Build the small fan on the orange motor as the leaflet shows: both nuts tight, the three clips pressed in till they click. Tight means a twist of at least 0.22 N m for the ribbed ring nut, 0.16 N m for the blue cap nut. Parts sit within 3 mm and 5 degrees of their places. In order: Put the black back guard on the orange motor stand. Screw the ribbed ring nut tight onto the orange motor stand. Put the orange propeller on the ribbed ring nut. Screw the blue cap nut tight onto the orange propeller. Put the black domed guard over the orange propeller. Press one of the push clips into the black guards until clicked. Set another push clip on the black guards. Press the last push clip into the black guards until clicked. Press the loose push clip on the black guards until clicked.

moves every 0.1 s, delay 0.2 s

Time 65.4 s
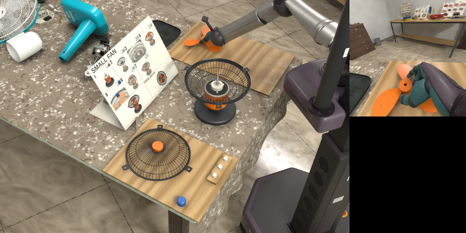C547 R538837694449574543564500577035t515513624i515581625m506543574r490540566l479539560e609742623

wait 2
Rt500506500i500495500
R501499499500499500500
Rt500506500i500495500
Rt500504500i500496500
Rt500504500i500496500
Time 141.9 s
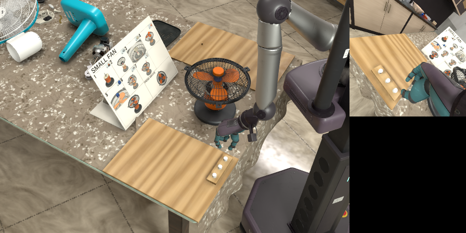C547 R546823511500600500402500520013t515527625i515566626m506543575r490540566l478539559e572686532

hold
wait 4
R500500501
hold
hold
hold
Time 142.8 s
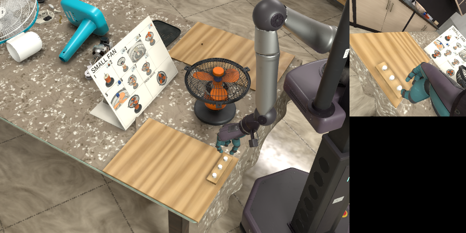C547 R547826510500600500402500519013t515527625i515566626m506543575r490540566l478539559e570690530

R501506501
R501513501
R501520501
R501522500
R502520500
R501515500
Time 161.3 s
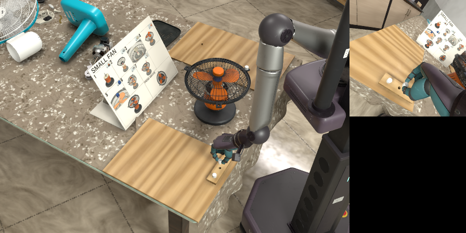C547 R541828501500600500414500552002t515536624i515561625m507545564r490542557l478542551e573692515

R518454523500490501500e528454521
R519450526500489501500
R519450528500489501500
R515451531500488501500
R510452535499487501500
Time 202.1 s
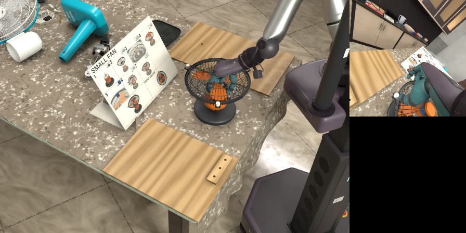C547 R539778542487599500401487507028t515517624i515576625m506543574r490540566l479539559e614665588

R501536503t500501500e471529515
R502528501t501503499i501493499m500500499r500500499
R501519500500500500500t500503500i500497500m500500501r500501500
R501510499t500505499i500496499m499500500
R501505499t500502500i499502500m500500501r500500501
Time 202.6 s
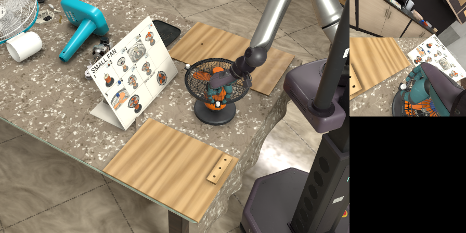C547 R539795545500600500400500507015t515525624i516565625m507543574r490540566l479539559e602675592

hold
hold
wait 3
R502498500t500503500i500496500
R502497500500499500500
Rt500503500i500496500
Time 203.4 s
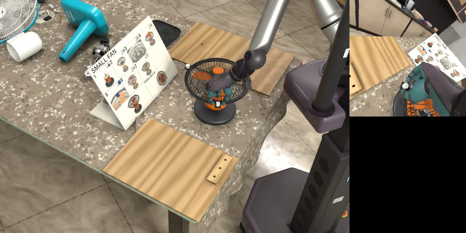C547 R539797545500600500400500507012t515527624i515566625m507543575r490540566l479539559e600678594

Rt500503500i501496500
Rt500503500i501496500
Rt500503500i501496500
Rt500499500i499500500
Rt500504499i500495498m500500499r500500499
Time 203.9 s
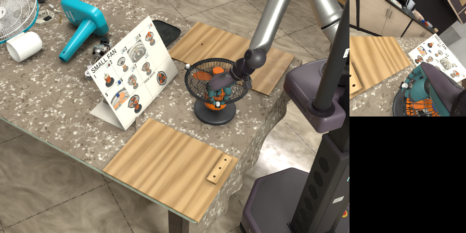C547 R539796545500600500400500506005t515532624i516561626m507543575r490540566l479539559e600678594

Rt501511497i502489496m500500497r500500497l500500497
R503499499t501515495i502485494l501500497
R504499499500499500500i502486495m500500497r500500497
R504499499500498500500i502485495m500500497r500500497l501501498
R505499499500498500500m500500497r500500497l500500498
R505499499500498500500t502511497m500500497r500500497l500500498
Rm500500497r500500497l500500498
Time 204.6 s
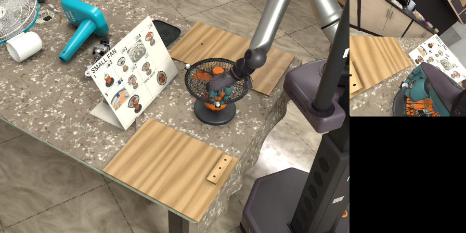C547 R540796545500600500400500505002t515535623i516560625m507544570r490540562l479540556e601678594

Rm500500497l500501498
Rt501509497i503483494m500500497r500501497l500501498
Rm500500497l500501498
Rm500500497
Rm500501498r499501499l500501499
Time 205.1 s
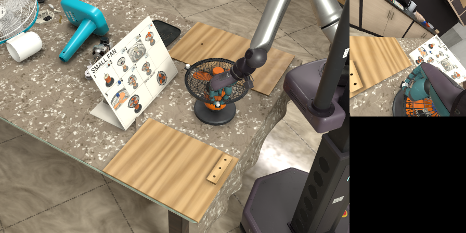C547 R540796545500600500400500504001t515536623i515561626m507544566r490541558l478541552e601677594

hold
Rt502512496i504479492r500502499
R504500499500499500500t502516494i504475489
Rt502517494i504474489
R505500498i502474488
R504501499500499500500t504517493i499476489
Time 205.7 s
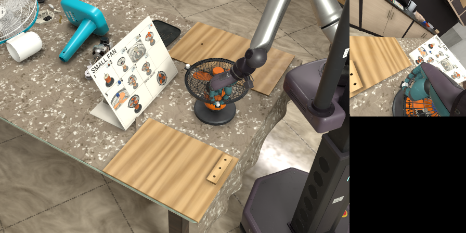C547 R540796545500600500400500504001t516537623i519561626m507545563r490543556l478542551e601677594

R504502501t507517493i502478490
R504502502500499500500t508518493i504479491
R504501501t508516493i501477489
hold
Rt508517494i504478491
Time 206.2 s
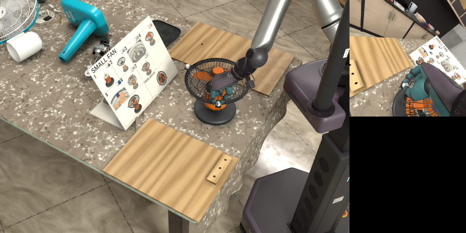C547 R541796545499600500400499502000t512538622i521558625m507545563r490543556l478542551e602677594

hold
hold
hold
R504502500500499499500t503515494
hold
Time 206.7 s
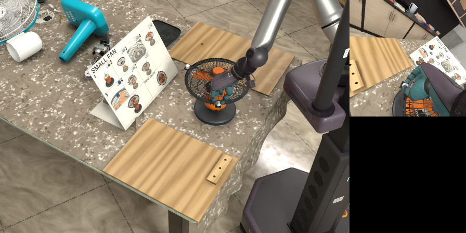C547 R541796545499600500400499501000t517538623i516560625m507545563r490543556l478542551e602677595

R505502500
hold
hold
hold
R505502500500499500500
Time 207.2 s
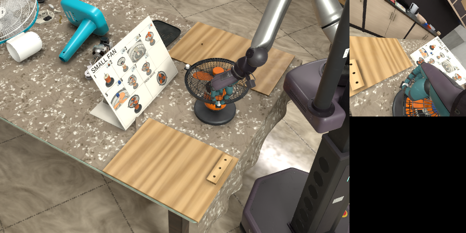C547 R541796545500600500400500500000t517538623i516560626m507545563r490543556l478542551e602677594

R506502500
hold
R506502500500499499500t502514495i504476489
R506502500
hold
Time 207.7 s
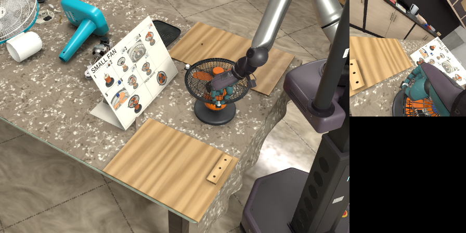C547 R541796545499600500400499499000t517539623i516560626m507545563r490543556l478542551e603677595

hold
R504502500t501509496i501481492
R503502500500501500500t501503499i500493498
R502502500501502500500t501499500i501501500
R501502501501503500500t501497500i501502500
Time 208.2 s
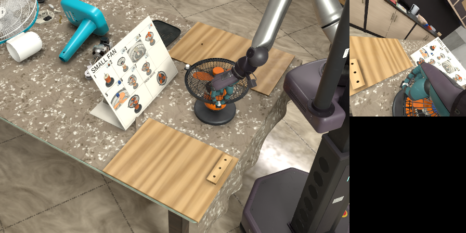C547 R542796545500600500400500499000t516539623i517561626m507545563r490543556l478542551e603677595

R499502500500504499500t500494501i501503500
R497501500500504499500t499490501i499503499m500499505r500500503l501498502
R497500500500503500500t499492501i499503499m500498507r500499504l501497503
R498499500i498501500m499498507r500498507l500498506
R500499500500501500500t499498501m499500506r500499504l500499505
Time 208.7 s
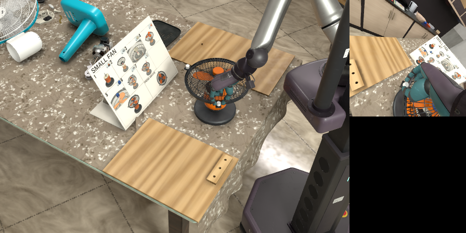C547 R541796545500600500400500503007t516533623i517565626m507544564r490543557l478541551e601677594

R500499499500501500500t499499501r499501503
R501499499r500500502
Rt500499500m500501502r500500502l500500502
hold
Rr500499501
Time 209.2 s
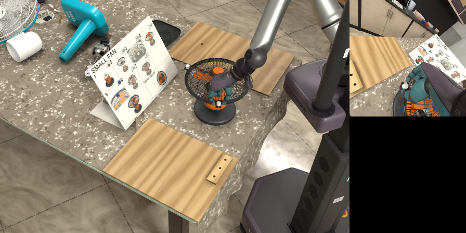C547 R540796545500600500400500505012t515528624i515567626m506543573r490542563l478539558e601677593

Rr500499501
Rt500505500i500494500r500499501
R501500500
R501500501i501493500
Rt500504500i501493500
Rt500504500i501493500
Rt500503499i500495498
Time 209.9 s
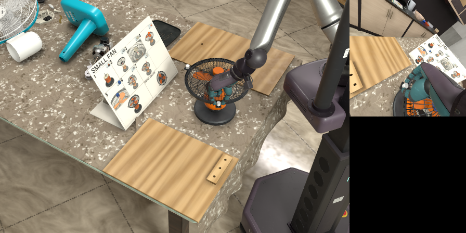C547 R540796545500600500400500505006t515531624i516561626m506544574r490540566l478539559e601677594

R502500500t501509497i502490496m500500497r500500498l501501498
Rt501515494i502485493r500500497
Rt501515495m500500497l501501497
R502498500t501515495i502484494m500500497r500500497
R501497500i503484494m500500497r500500497l500500498
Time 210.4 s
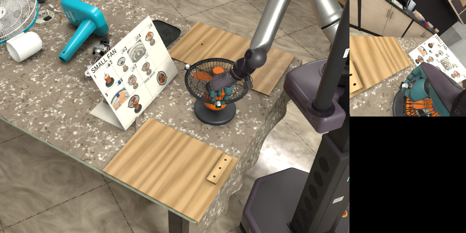C547 R540796545500600500400500505004t515533624i516558626m506544572r490540564l479540558e601677594

R501497500m500500497r500500497l500500498
R501497500m500500497r500500497l500500498
hold
Rm500500497r500501497l500501498
hold
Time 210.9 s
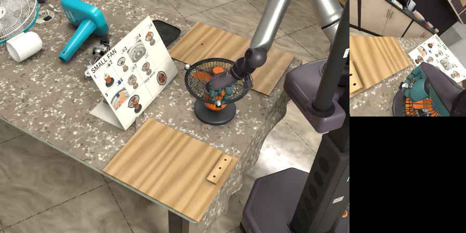C547 R540796545500600500400500505003t515533624i516558625m506544568r490540560l479540554e601677593

Rm500500497l500501498
Rm500500497r499501499
hold
hold
R501497499m500501500r500502499
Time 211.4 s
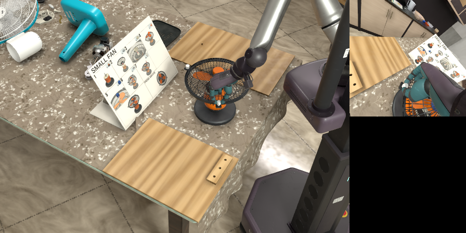C547 R540795545500600500400500505003t515533624i516558625m506544564r490541557l478541552e602676593

R502494499e503497500
R502491499
R502490500
R501491500
R501493500
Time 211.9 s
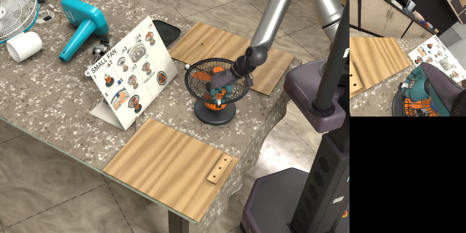C547 R540793545500600500400500505004t515533624i516558625m506545563r490543556l478541551e603675593

R501495500
hold
hold
R501499499
hold
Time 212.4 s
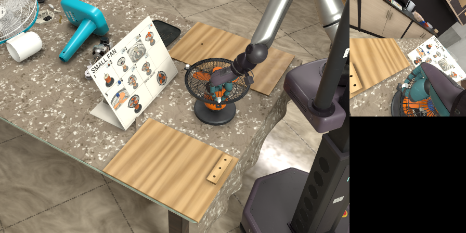C547 R540791545500600500400500505004t515533624i516558625m506545563r490543556l478541551e605672591

Rt503515495
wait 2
R501503499
R501506499
R501508499
R501507499
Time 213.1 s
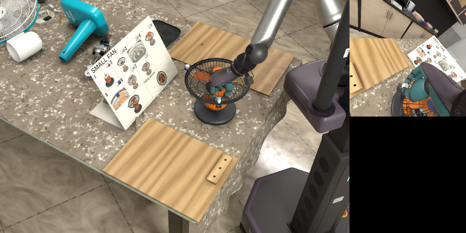C547 R540792545500600500400500505004t516533624i516558625m506545563r490543556l478541551e604672591

R501506499
R501505499
R501505499
R501503500
hold
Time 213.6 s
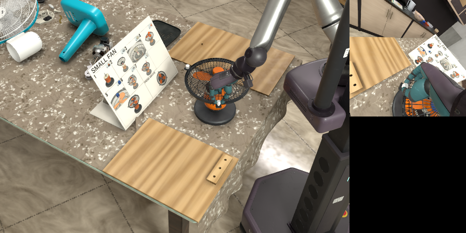C547 R540795545500600500400500505004t516533624i516558625m506545563r490543556l478541551e602676593

R502500500
R502500499
hold
hold
R501502499t502518494i503481493
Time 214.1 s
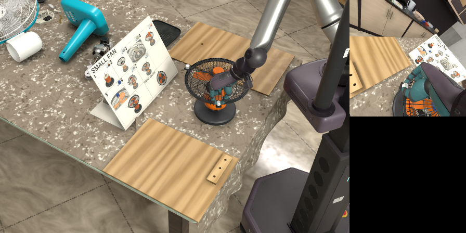C547 R540796545500600500400500505004t516533624i516558625m506545563r490543556l478541551e601677594

R501504499t503524491i504475489
R501506500t503525490i504474488
R501506500t503526490
R501507500
R502507500
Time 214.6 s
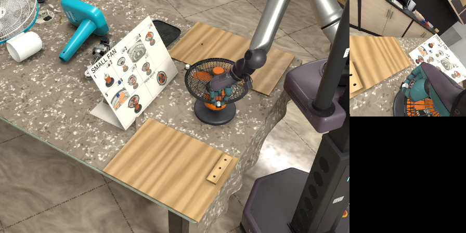C547 R540797545500600500400500505003t516533624i516557625m506545563r490543556l478541551e600678594

R502507500
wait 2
R501504501t503524491i505476489
R501501500t502522492i504479491
R502499500t502520493i504480492
R502497500t502519494i503482493
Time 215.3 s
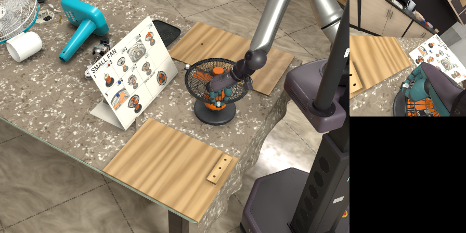C547 R540797545500600500400500505003t515533624i516557625m506545563r490543556l478541551e599679594

R501497500t502518494i503482493
R501497500t502517495i503482493
Ri503483493
Rt502517494
Rt501516494
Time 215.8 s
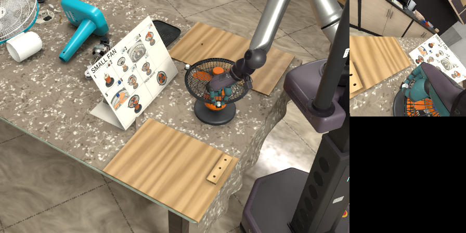C547 R540797545500600500400500505004t515533624i517557626m506545563r490543556l478541551e600678594

hold
Rt501516495i503484494
Rt501512497i502488496
R502499500t500504499i500496499
R502500500t500499500i499501500
Rt500497500i500503500
R501499500t500495500i499504500
R501494500t500483500i500518499m500498503r500498504l500499502
R501487499t500474500i499529499m500499504r500499503l501498505e509490495
R502479499t500471500i499535499m500499507r500498507l500499504
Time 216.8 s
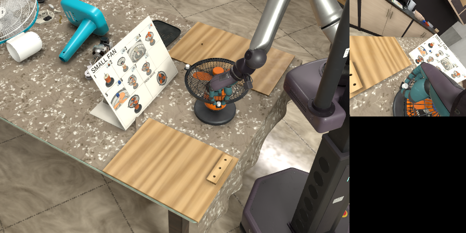C547 R540796545500600500400500505011t515528624i515562626m506545563r490543556l478541551e600678594

R502472499500500501500t500479500i500522500m500500506r500499504
R501465500500500503500i501510500m500500506r500500504l500500502
R500459500500500506500m500500504r500500502
R499453501500500512500r500500502
R499448502500500517500r500500502l500500502e546479497
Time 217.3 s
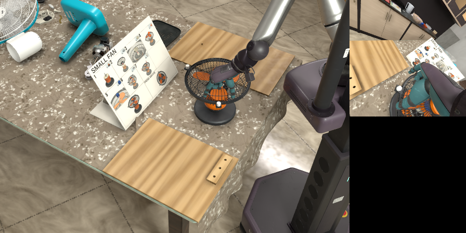C547 R540785545498600500400498505062t515495625i515599626m506544572r490541563l478540557e608669588

R499445503500500521500r500500502e548486504
R498444504499500522500r500499501e547491507
R497443504499500523500l501500501e545495509
R497444504499500523500e541500512
R498451503500500520500l501499501e534504514
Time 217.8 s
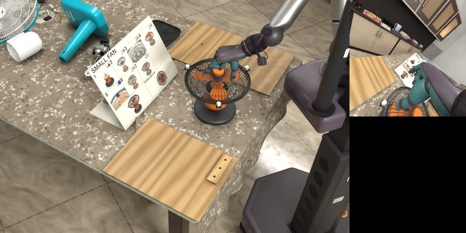C547 R538761546471596501405471505062t515494625i515599626m506544574r490540566l478540559e628659585

R498461502500500516500e525507515
R499475501499500511500e514506511
Re506504507
hold
hold
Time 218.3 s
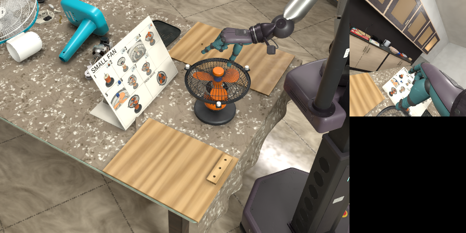C547 R536743548448585501415448505062t515495625i515599626m506544574r490540566l479539560e642659589

hold
hold
hold
hold
hold
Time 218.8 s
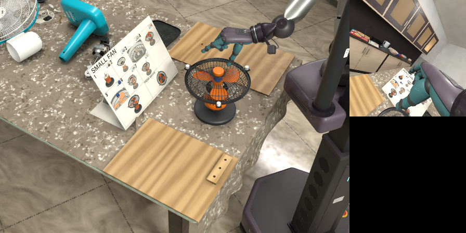C547 R535743548447585500415447505062t515495625i515599626m506544574r490540566l479539560e643660590

hold
hold
hold
hold
hold
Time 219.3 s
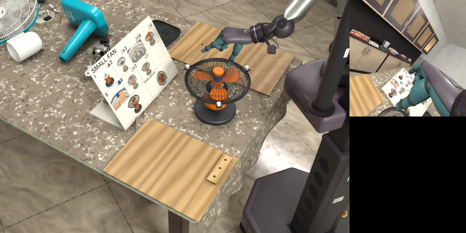C547 R535743548447585500415447505062t515494625i515599626m506544574r490540566l479539560e643660590

done
